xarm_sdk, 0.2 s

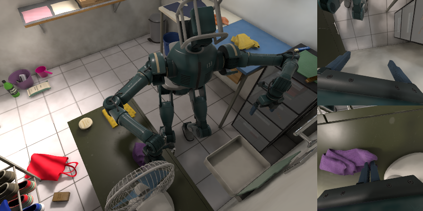R 518 -319 847, 8 -9 -99, 88 47 2, 5. L 359 312 919, 0 0 -100, 0 100 0, 110. Base. Camera 836 -346 1754, -59 11 -80, 19 98 -1
right.set_servo_cartesian([518.1, -319.3, 847.4, 178.6, 6.7, 117.7])
right.set_gripper_position(42)
left.set_servo_cartesian([358.8, 311.9, 918.8, -179.9, 0.3, -180.0])
left.set_gripper_position(850)
base.move(0.0, 0.0, 0.0)

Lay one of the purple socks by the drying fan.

right.set_servo_cartesian([498.3, -329.2, 885.4, 177.6, 6.2, 114.6])
right.set_gripper_position(0)
left.set_servo_cartesian([358.9, 311.9, 918.9, -179.9, 0.3, -180.0])
base.move(-0.2, -0.1, 0.0)
